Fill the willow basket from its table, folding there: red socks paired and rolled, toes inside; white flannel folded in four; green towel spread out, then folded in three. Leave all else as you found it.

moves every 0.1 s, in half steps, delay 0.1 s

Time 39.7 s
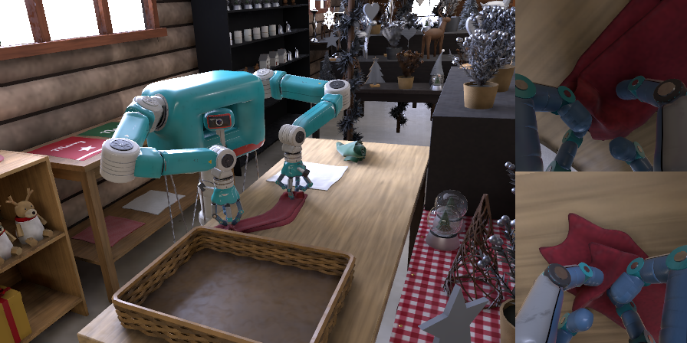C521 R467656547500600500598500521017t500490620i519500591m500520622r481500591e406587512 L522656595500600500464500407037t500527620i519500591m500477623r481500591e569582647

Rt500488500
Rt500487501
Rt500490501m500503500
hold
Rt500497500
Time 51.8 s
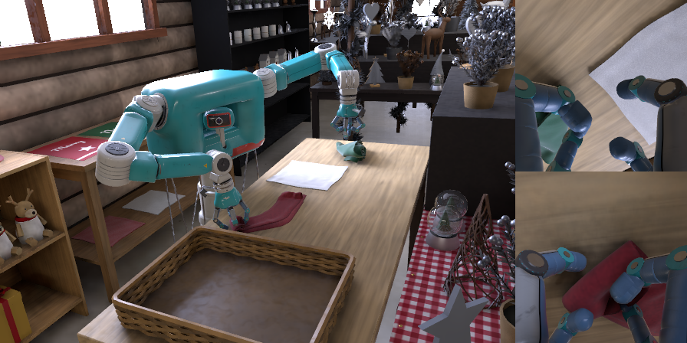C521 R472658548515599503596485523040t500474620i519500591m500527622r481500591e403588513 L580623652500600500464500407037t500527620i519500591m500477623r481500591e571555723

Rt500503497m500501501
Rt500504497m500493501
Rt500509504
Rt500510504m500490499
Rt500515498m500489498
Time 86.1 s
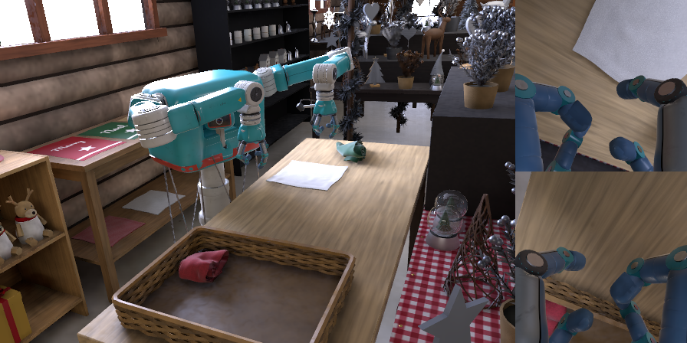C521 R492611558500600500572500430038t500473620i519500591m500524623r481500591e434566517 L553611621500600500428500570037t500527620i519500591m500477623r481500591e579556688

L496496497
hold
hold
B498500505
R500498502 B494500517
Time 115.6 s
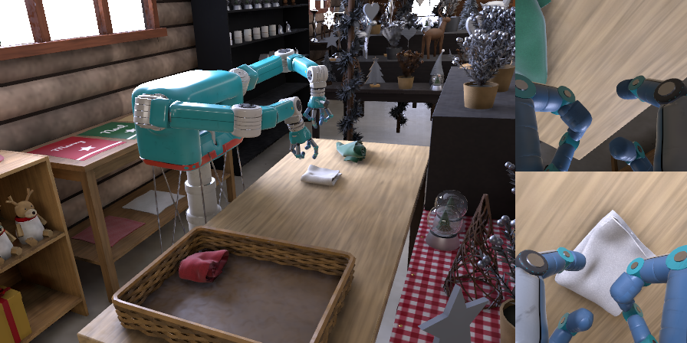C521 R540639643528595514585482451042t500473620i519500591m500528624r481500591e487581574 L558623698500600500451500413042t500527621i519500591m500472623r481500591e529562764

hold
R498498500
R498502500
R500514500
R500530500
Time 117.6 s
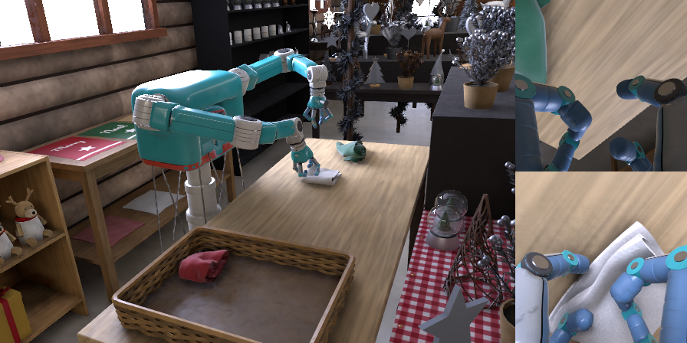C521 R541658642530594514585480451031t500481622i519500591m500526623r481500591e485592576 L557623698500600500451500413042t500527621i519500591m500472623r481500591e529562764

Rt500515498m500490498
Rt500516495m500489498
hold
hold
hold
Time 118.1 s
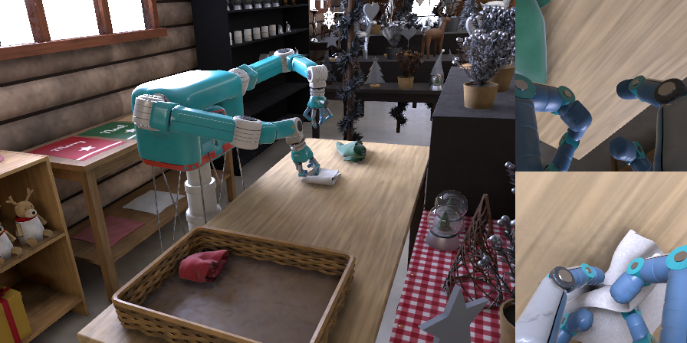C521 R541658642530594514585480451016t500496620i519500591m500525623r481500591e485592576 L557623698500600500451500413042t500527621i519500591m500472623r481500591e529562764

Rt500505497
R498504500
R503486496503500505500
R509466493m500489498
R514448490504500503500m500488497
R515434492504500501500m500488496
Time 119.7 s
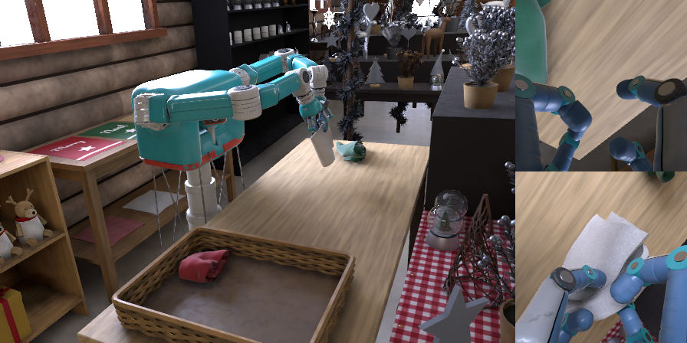C521 R551608632539591512582472450006t500497620i519500591m500516624r481500591e485564567 L558623698500600500451500413042t500527621i519500591m500472623r481500591e529561764

R485474405492500497500e472480425 Le500496498
R482490398490500499500m500485493
R481498396490502499500
R479502396492502499500
R481500396492500499500
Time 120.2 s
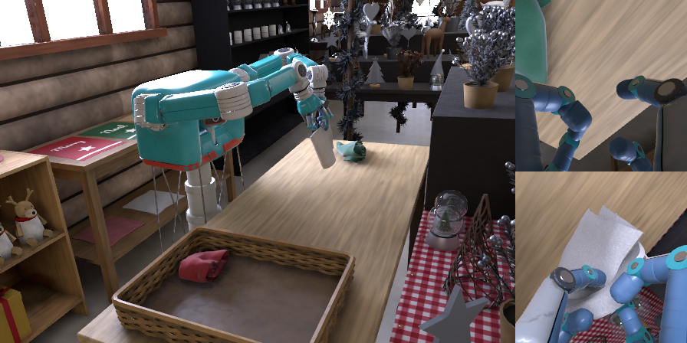C521 R547603604541591505581466452006t500496620i519500591m500515624r481500591e476562546 L558623698500600500451500413042t500527621i519500591m500472623r481500591e528561764

R480498398490500499500
R480498398490502499500e452494441
R481498396490502499500e448494442
R481498396490500499500e449496448
R481500396492500499500
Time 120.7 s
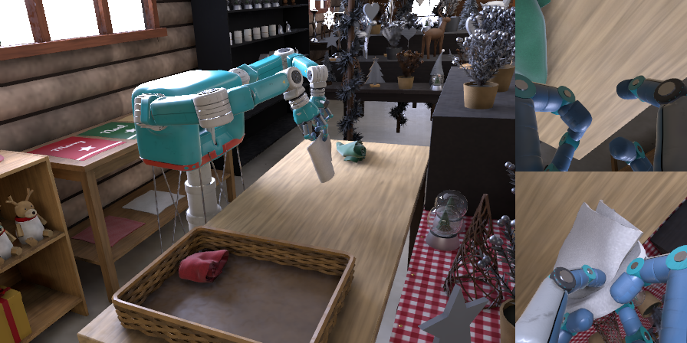C521 R542604576542591497580461454005t500496620i519500591m500515624r481500591e463561530 L558623698500600500451500413042t500527621i519500591m500472623r481500591e529561764

R481500396492502501500
R480498398490502499500
R480498398490502499500
R480498400492500499500
R480498400492500499500
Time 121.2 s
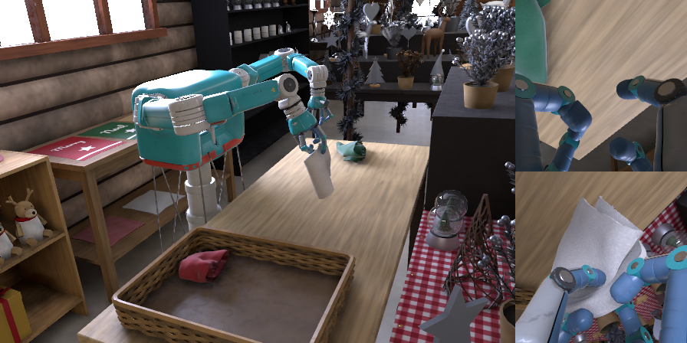C521 R537604547543590489579457457005t500496620i519500591m500515624r481500591e448562519 L558623698500600500451500413042t500527621i519500591m500472623r481500591e529561764

R482498398490502499500e455496477
R482498400490502499500e454498479
R482496400490502499500e458502482
R480498402492500499500e462502484
R480500400492500499500e466504487
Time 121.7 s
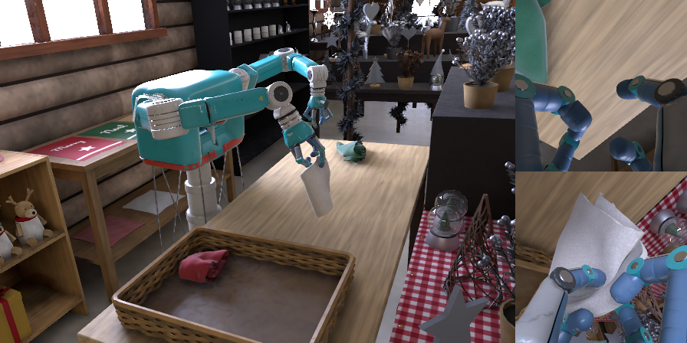C521 R532605519544588481578453460005t500496620i519500591m500515624r481500591e437562514 L558623698500600500451500413042t500527621i519500591m500472623r481500591e529561764

R482498400490502499500e473504490
R482500402490502499500e477500493
R480498402492500497500
R480498402492500497500
R482498400490502499500
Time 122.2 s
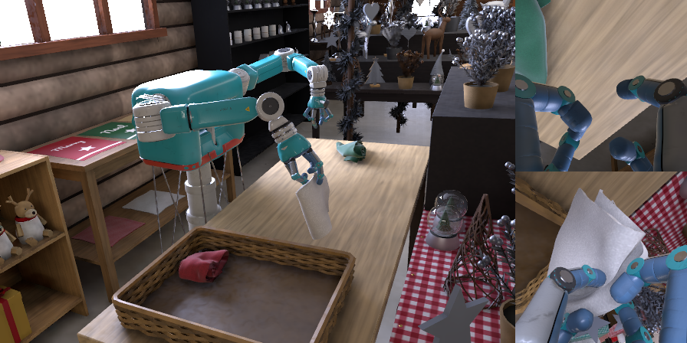C521 R527605491545586475578449463005t500496620i519500591m500515624r481500591e431563512 L558623698500600500451500413042t500527621i519500591m500472623r481500591e528561764

R482500402490502499500
R481502404492502499500
R480514414492502503500
R483536439491502509500
R485554463490504513500
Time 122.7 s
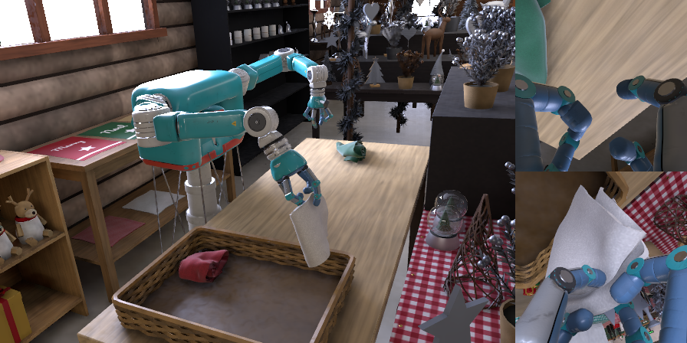C521 R522608466543584468578447466005t500496620i519500591m500515624r481500591e433567512 L558623698500600500451500413042t500527621i519500591m500472623r481500591e528561764

R488560486492504515500
R488562500496504516500
R485562508498504514500e510516501
R476556513504504515500
R463544519512500512500
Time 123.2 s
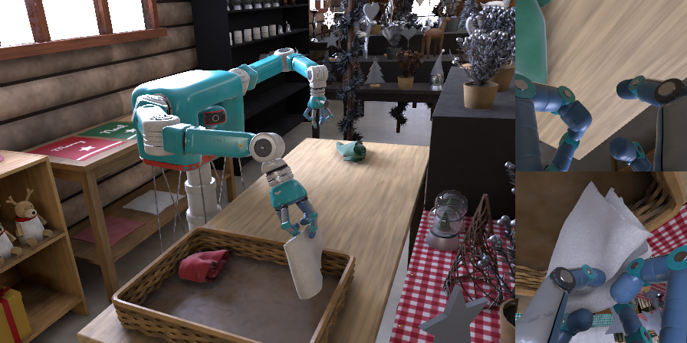C521 R518626463530588463584457466005t500496620i519500591m500515624r481500591e436573513 L558623698500600500451500413042t500527621i519500591m500472623r481500591e528561764

R454536522521498511500
R450528521523498509500
R450526521525498508500
R450528521525498508500m500485492
R453532519521498507500
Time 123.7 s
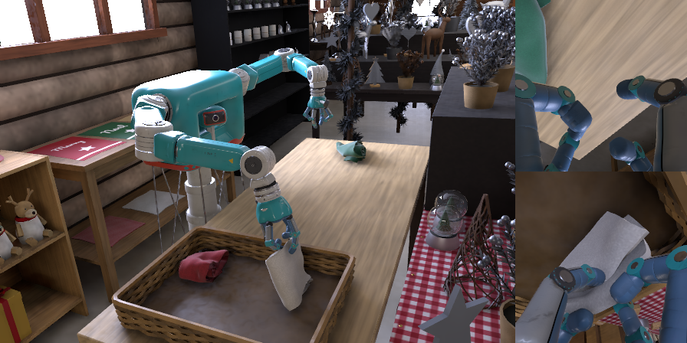C521 R505636470522596482587473460006t500495620i519500591m500514624r481500591e428575510 L558623698500600500451500413042t500527621i519500591m500472623r481500591e528561764

R459538520513498506500
R465540515508500503500
R472540512506500501500
R476540511
R480536509e486506498
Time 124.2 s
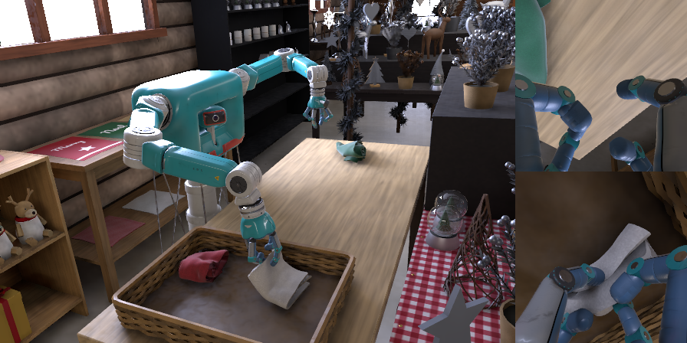C521 R496647474518598492588480458005t500495621i519500591m500514624r481500591e421579509 L558623698500600500451500413042t500527621i519500591m500472623r481500591e528561764

R483528508
R491512505
hold
hold
Rt500508494m500495497
Rt500488502m500507499
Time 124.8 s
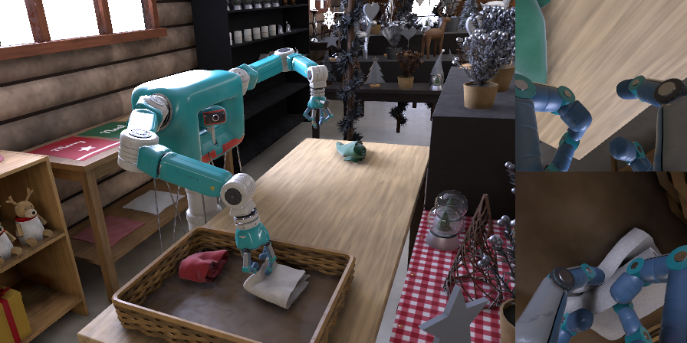C521 R493653475518598492588480458006t500495621i519500591m500514624r481500591e420580509 L558623698500600500451500413042t500527621i519500591m500472623r481500591e529561764

hold
Rt500488501m500508500
Rt500488500
Rt500488500
Rt500490499
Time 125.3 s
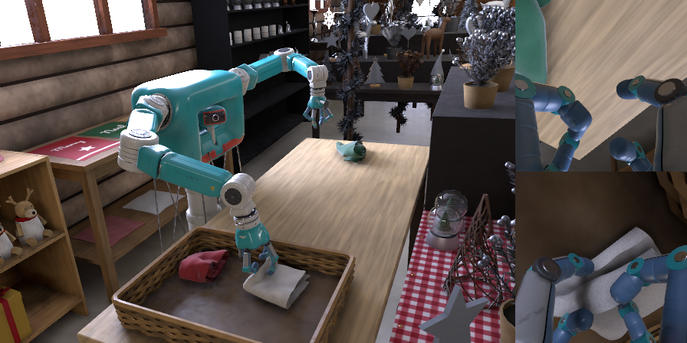C521 R493653475518598492589480458031t500478622i519500591m500522623r481500591e420580509 L558623698500600500451500413042t500527621i519500591m500472623r481500591e529561764

Rt500495499
hold
hold
R493486503501500506500
R487472506504500513500
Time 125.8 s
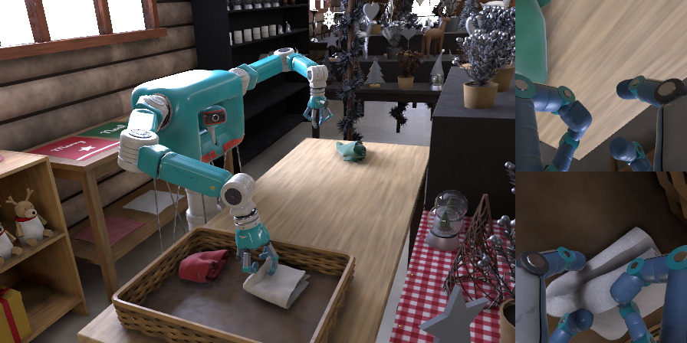C521 R493652476516598492589482458037t500473621i519500591m500523623r481500591e420579509 L558623698500600500451500413042t500527621i519500591m500472623r481500591e529561764

R487448504508500517500
R492424503509500520500
R502408502
R508404499
R509418495499500496500
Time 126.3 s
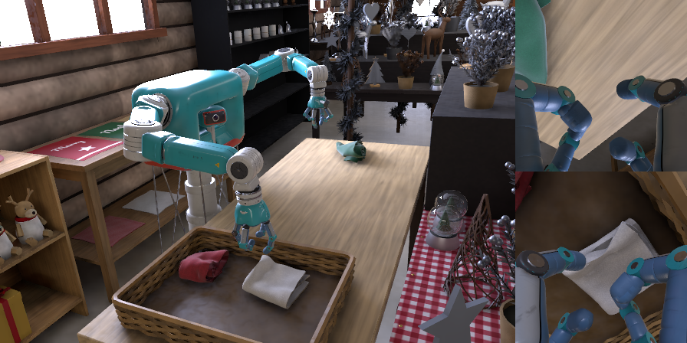C521 R492632476505600497590494457037t500473621i519500591m500523623r481500591e424571509 L558623698500600500451500413042t500527621i519500591m500472623r481500591e529561764

R507442495497500492500
R502468498497500493500
R500488500
hold
hold
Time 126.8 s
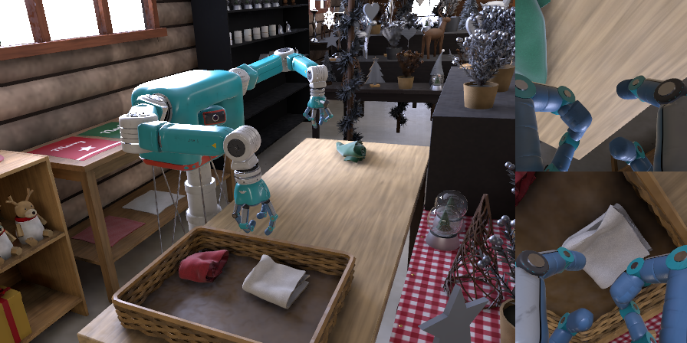C521 R493624475509599496590490458037t500473621i519500591m500523623r481500591e423568509 L558623698500600500451500413042t500527621i519500591m500472623r481500591e529561764

hold
L498498500498500500500
L497498493495498503500
L496500487491496505500
L497500479485494508500
L496500473478492509500
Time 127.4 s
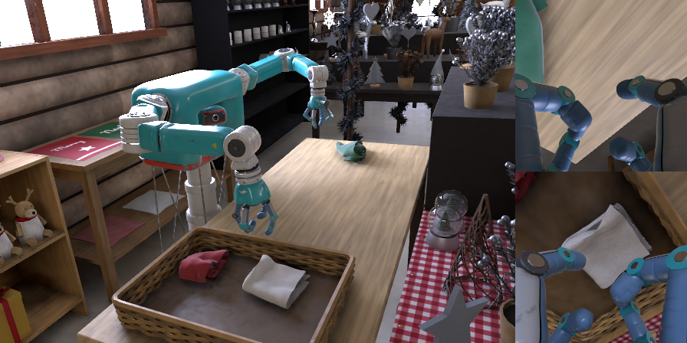C521 R493624475509599496590490458037t500473621i519500591m500523623r481500591e423569509 L557624696497600495453494412042t500527621i519500591m500472623r481500591e529561764

L497498465474490510500
L500494460468486514500
L505490454463482515500e495500505
L511484451460478514500e495496503
L522476447456472514500
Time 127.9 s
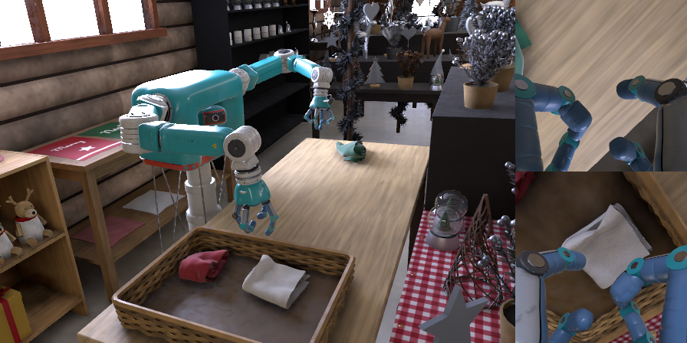C521 R493624475509599496590490458037t500473621i519500591m500523623r481500591e423569509 L557622684488593466467464413042t500527621i519500591m500472623r481500591e528562765

L534470446452466513500
L547462452450462513500
L566456461450454511500e495502505
L585452472448446509500e498500502
L605448489448440509500e495504505
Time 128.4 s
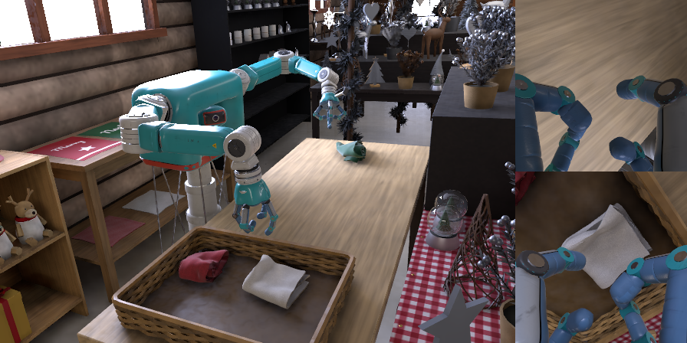C521 R493624475509599496590490458037t500473621i519500591m500523623r481500591e423569509 L571612670499566425504425434042t500527621i519500591m500472623r481500591e527563766

L621452515450432507500e495506505
L632454537454424508500e495504505
L631462555456422510500e497506504
L622476564455420516500
L603494559456422526500
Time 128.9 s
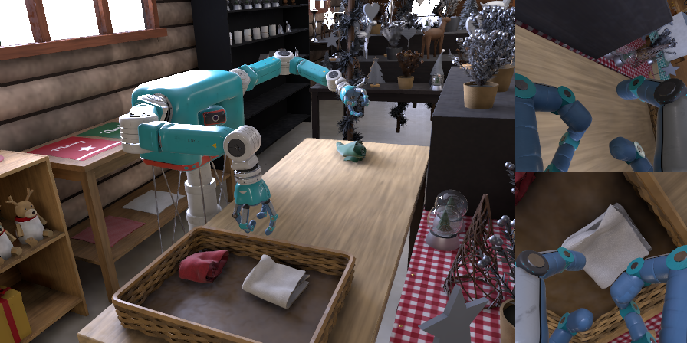C521 R493624475509599496590490458037t500473621i519500591m500523623r481500591e423569509 L607601678550532420540409488042t500527621i519500591m500472623r481500591e527566767

L577514543457430534500
L551532526458436542500e521524483
L527550510461442549500e521528481
L509570505466444556500e522524477
L497576508472446557500e521520479
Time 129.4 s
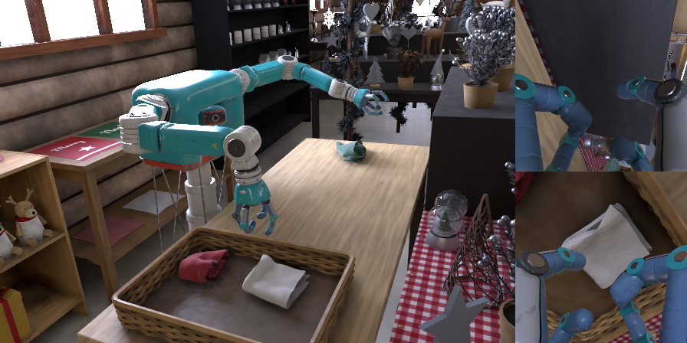C521 R493624475509599496590490458037t500473621i519500591m500523623r481500591e423569509 L624610687580534450559438551042t500527621i519500591m500472623r481500591e532571762

L489576521478444557500e519518479
L486568538484442556500e517512480
L489548559488440553500e510502487
L489528577493438549500
L485510589493438546500
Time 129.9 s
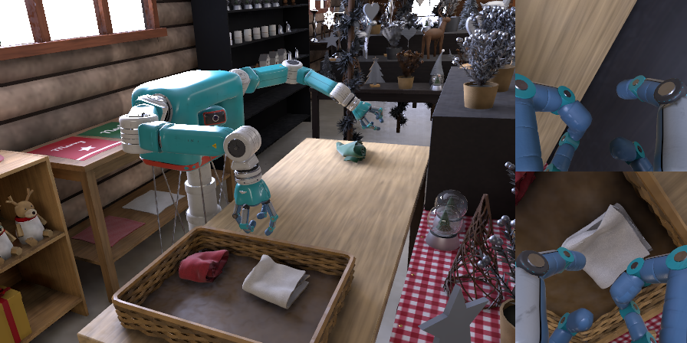C521 R493624475509599496590490458037t500473621i519500591m500523623r481500591e423568509 L622628698571569485541478589042t500527621i519500591m500472623r481500591e536573758

L479496590494442544500
L474484583492446543500
L466478570490450541500
L460476555490458539500
L456476542491464537500
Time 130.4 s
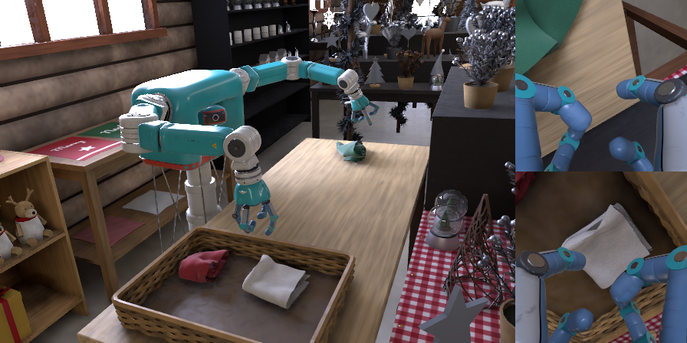C521 R493624475509599496590490458037t500473621i519500591m500523623r481500591e423568509 L614627720538592508497493600042t500527621i519500591m500472623r481500591e535568759

L457472530489470533500
L461472521488476531500
L465474515488482527500
L470476510491486521500
L477480507493490517500
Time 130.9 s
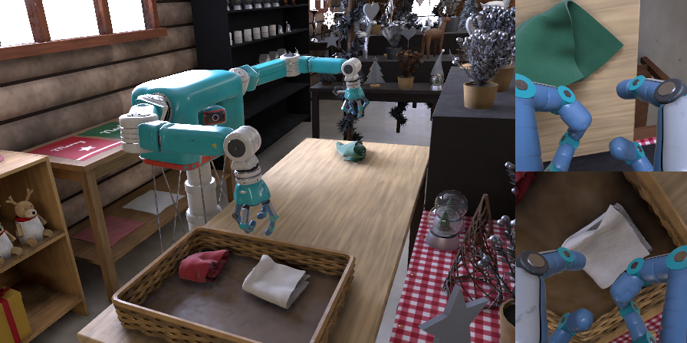C521 R493624475509599496590490458037t500473621i519500591m500523623r481500591e423568509 L603621727508600503475499597042t500527621i519500591m500472623r481500591e534566759

L481484503494492513500
L488488502
L493494503497498504500
hold
L500498500500500500500
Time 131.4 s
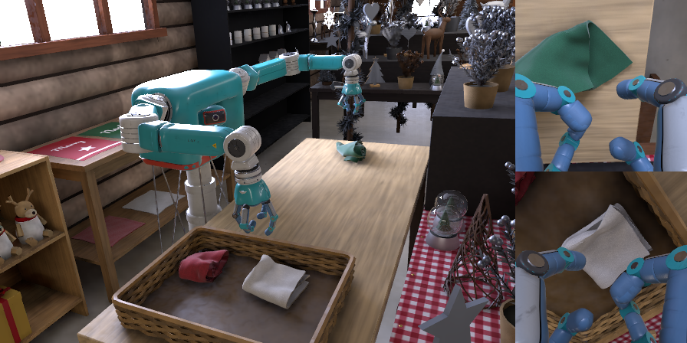C521 R493624475509599496590490458037t500473621i519500591m500523623r481500591e423568509 L599618728500600500470500595042t500527621i519500591m500472623r481500591e534565760

hold
Lm500502500
Lm500505500
hold
hold
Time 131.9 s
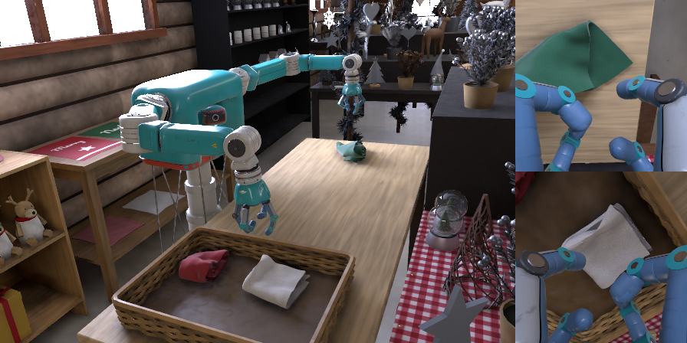C521 R493624475509599496590490458037t500473621i519500591m500523623r481500591e423568509 L600618728500600500470500595039t500527621i519500591m500475623r481500591e534565759

hold
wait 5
R491494519 L499502504
R484490538502500502500 L503510507
R475484559 L505516509498500500500
R471482577502500502500 L507522509496500497500
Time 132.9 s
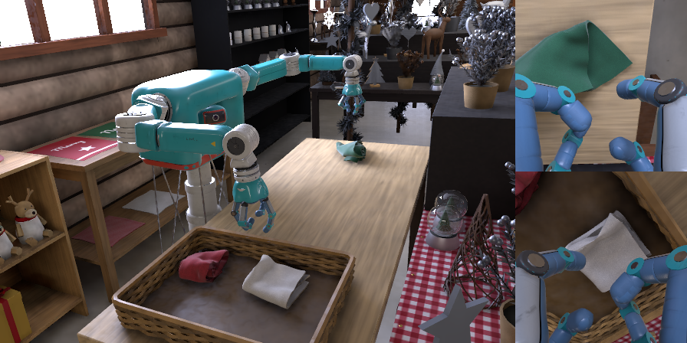C521 R491623481508600496590491457037t500473621i519500591m500523623r481500591e417566509 L600620728500600500470500595037t500527621i519500591m500477623r481500591e534566759

R467480586501500504500e458474500 L509524509
R467478588e461472503 L508524511
R467478588504500503500 L511526510498500500500
R467478588503500505500 L511524510496500497500
R467478590 L508524511496500497500
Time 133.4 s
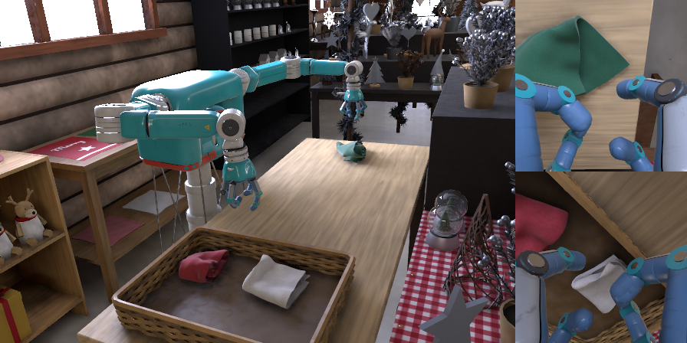C521 R482618504505600497590494457037t500473621i519500591m500523623r481500591e406560509 L603628731501600497470503595037t500527621i519500591m500477623r481500591e535570759

R467480590501500504500 L508526511
R465480590503500505500 L508526511498500500500
R467480586503500505500 L509526509496500499500
R468480584 L509524509
R471480579504500503500 L509522509498500498500
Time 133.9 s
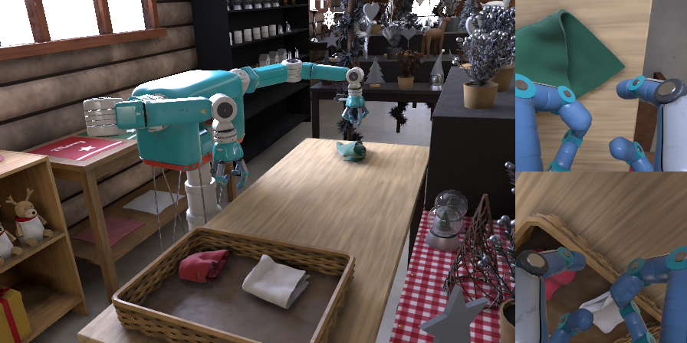C521 R473613531502600498590498457037t500473621i519500591m500523623r481500591e402557510 L606636734502600494470506595037t500527621i519500591m500477623r481500591e536574758

R475486563504500503500 L507516509498500498500
R484490544502500502500 L503510507
R491494523 L502504502
hold
hold
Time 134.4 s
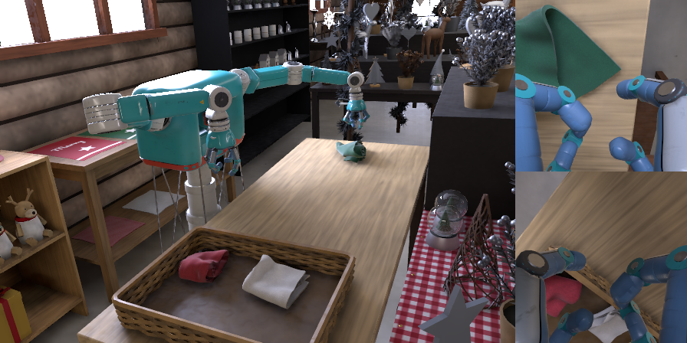C521 R469611541500600500590499457037t500473621i519500591m500523623r481500591e403556511 L607639735502600493470507595037t500527621i519500591m500477623r481500591e536576757

hold
L498516502
L495536503
L493550503
L493554503
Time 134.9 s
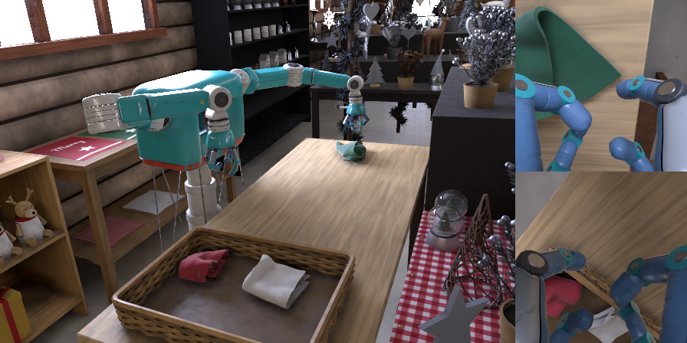C521 R469611541500600500590500457037t500473621i519500591m500523623r481500591e403556511 L607646735502600493470507595037t500527621i519500591m500477623r481500591e536579757

L493554503
L495548503
L498538502
L498528502
L500514502
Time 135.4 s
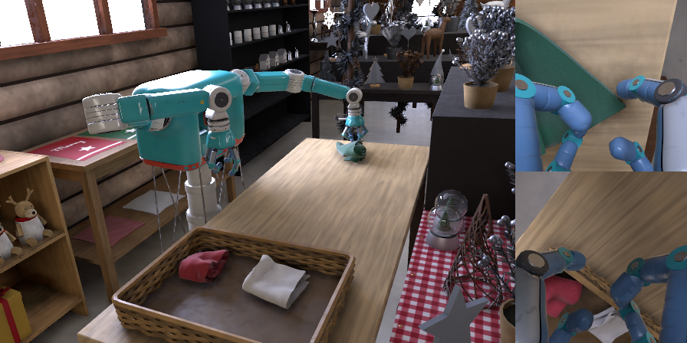C521 R469611541500600500590500457037t500473621i519500591m500523623r481500591e403556511 L606659736503600493470508595037t500527621i519500591m500477623r481500591e537585756

L498506502
hold
Lt500499499
Lt500497499m500507501
Lt500492500
Lt500492504m500507501
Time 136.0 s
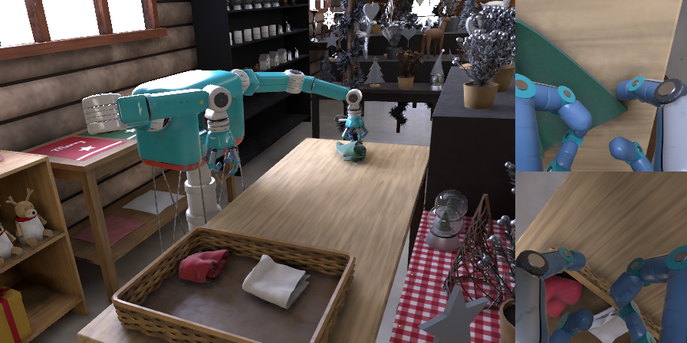C521 R469611541500600500590500457037t500473621i519500591m500523623r481500591e403556511 L606658735503600492470508595031t500524620i519500591m500480623r481500591e536585756

Lt500488502m500508500
Lt500486499m500508499
L497508504t500482495m500509498
Lt500485494m500509498
Lm500509498
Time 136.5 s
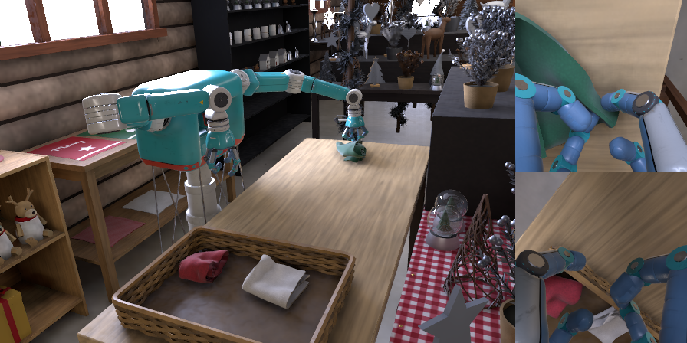C521 R469611541500600500590500457037t500473621i519500591m500523623r481500591e403556511 L606659735503600492470508595003t500506620i519500591m500489622r481500591e537585756

Lm500509498
Lm500510497
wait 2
R502494502502500500500 L497486504
R504492503504500499500 L497462504e499474506
R502490502505500497500 L498438502
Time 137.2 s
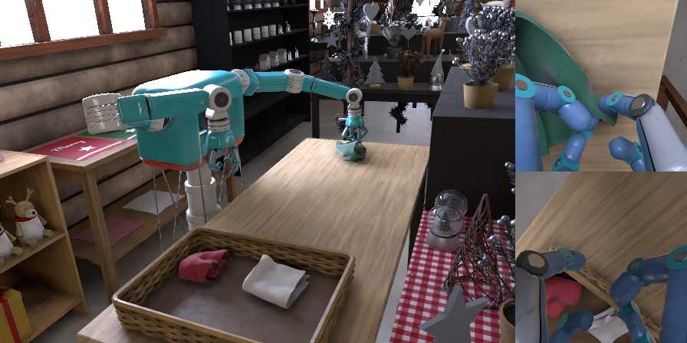C521 R470610542501600502590500457037t500473621i519500591m500523623r481500591e403556511 L606655736502600493470507595002t500506621i519500591m500490623r481500591e536583756

R500490500505500497500 L496426499
R502490502507500497500 L496422499
R503490505507500497500 L497422495
R504490503507500497500 L494420487500498500500
R502490502507502497500 L487416480500496500500
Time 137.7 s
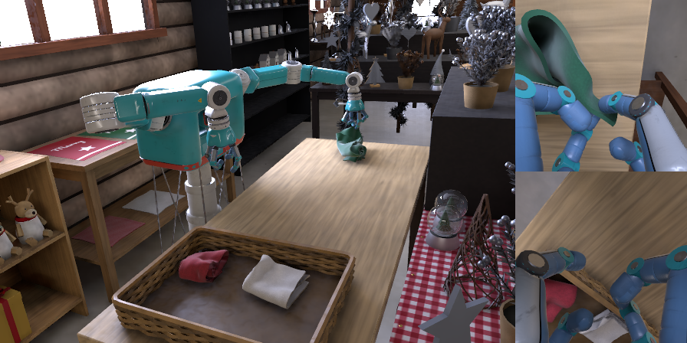C521 R470608542504600507590500457037t500473621i519500591m500523623r481500591e401555511 L605635734503600493469507595002t500506621i519500591m500490623r481500591e535573759

R502490502507502495500 L480416469500494502500
R502490502507500495500 L474420456502492502500
R502492502507500497500 L470422445502490502500
R502492502506500499500 L466422439502488502500e501470494
R502492502505500497500 L464424438502488502500e503472490
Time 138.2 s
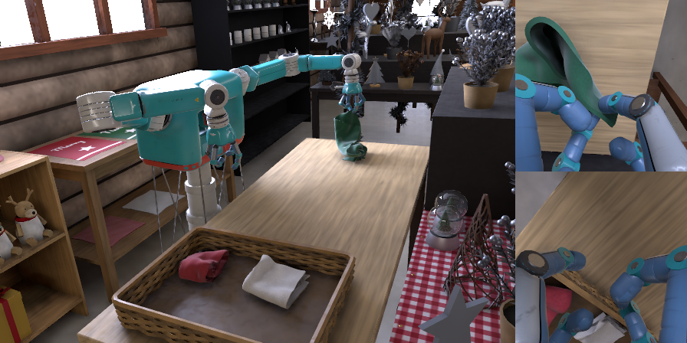C521 R471606543507599513590500456037t500473621i519500591m500523623r481500591e399554511 L598613722502600495461506592002t500506621i519500591m500490623r481500591e533564760

R502490502505500497500 L465424436502488502500e506472485
R502490502507500497500 L465426436502488502500e511476479
R504490501507500497500 L465424436502488502500e513484478
R502492500505500497500 L465424436502488502500e516482472
R502492502505500497500 L463424436502488502500
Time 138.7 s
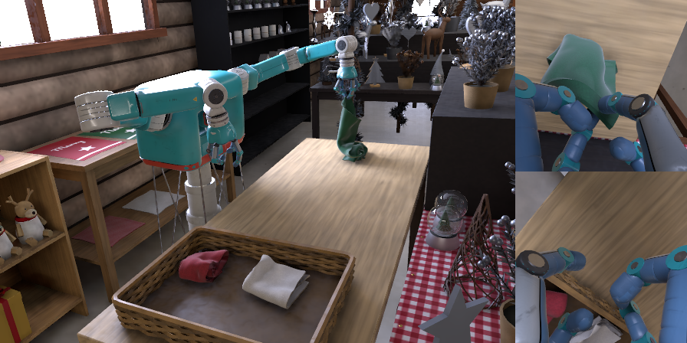C521 R472604543510598518590499456037t500473621i519500591m500523623r481500591e398554512 L589593704501600497451503587002t500506620i519500591m500490623r481500591e537558754

R502492502507500497500 L465424436502488500500
R502492502506500499500 L465424436502488500500e514466462
R502492502504502499500 L465424436502488502500e508446457
R502492502505500497500 L465426436502488502500e503436454
R500490502507500497500 L463428434500488502500e499436453
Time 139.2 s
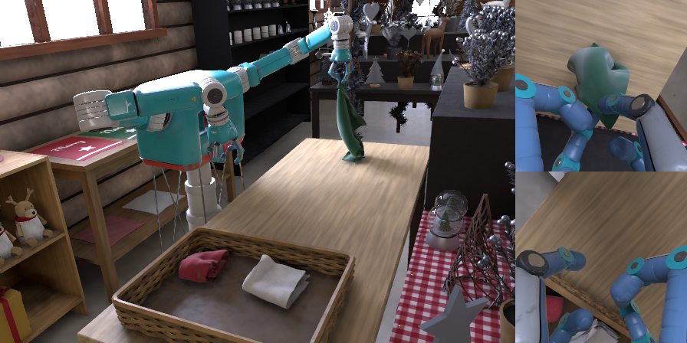C521 R473603544512597523590499456037t500473621i519500591m500523623r481500591e397554512 L579573686501600499441501581002t500506620i519500591m500490623r481500591e540546742

R502490502507500497500 L459432432500486500500e495436451
R502490502507500497500 L458438427500486500500e491438448
R502490502507500497500 L457448421500486500500e490442444
R504490503507502495500 L453458417498484500500e490450442
R504490503509502495500 L452466414498482500500e492462440
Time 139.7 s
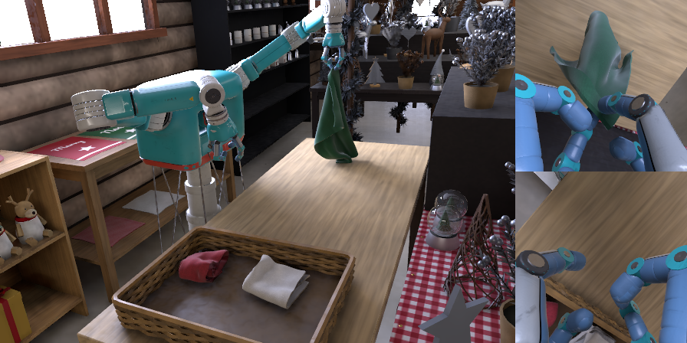C521 R475600544516594530589499455037t500473621i519500591m500523623r481500591e396554512 L566557663501600499429501571002t500506620i519500591m500490623r481500591e537530727

R502488502508500497500 L452470414496484499500
R504488503507500497500 L452470414496484497500
R504488503507500495500 L452470414498484498500
R502488502509500495500 L452472414498484500500
R502490502508500497500 L450472412496482499500e481474424
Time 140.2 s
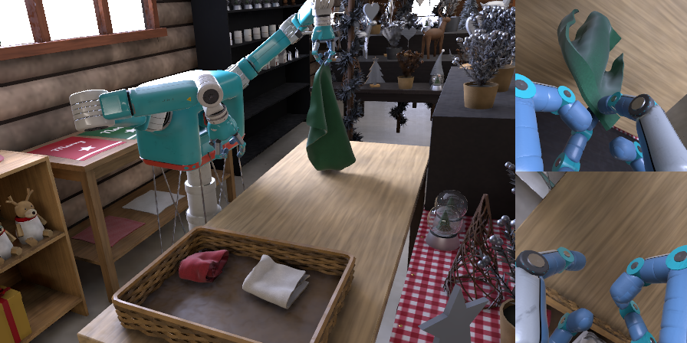C521 R476598545519591536589500455037t500473621i519500591m500523623r481500591e394553512 L554550642502600498420503560002t500505620i519500591m500490623r481500591e535523708

R504490503507500497500 L450470412496482499500e473474423
R503490505507500495500 L451470416496484499500e471480421
R502490502507500495500 L455474421496486499500e470486425
R500490502506500499500 L464478438498488498500e472488439
R500492502504502499500 L476484458498492498500
